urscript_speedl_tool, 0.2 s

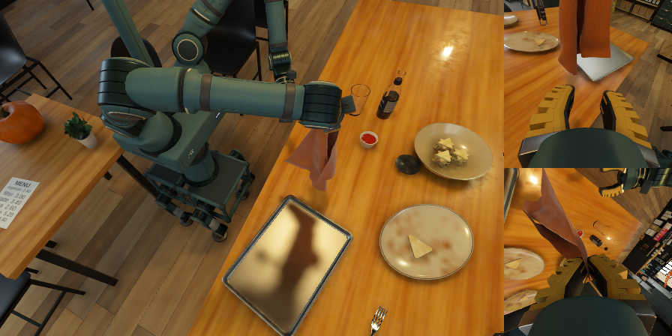R 141 502 449, 30 77 57, -20 -53 82, 0. L 67 717 662, 13 45 -88, -99 -1 -15, 40. Camera 941, -8 85 53, 100 9 0

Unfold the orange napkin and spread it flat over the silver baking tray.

speedl(in_tool([0.000, 0.000, 0.000, 0.00, 0.00, 0.00]), a=5) # right
rq_move(255) # right
speedl(in_tool([-0.020, 0.045, 0.023, -0.18, -0.18, -0.16]), a=5) # left
rq_move(143) # left
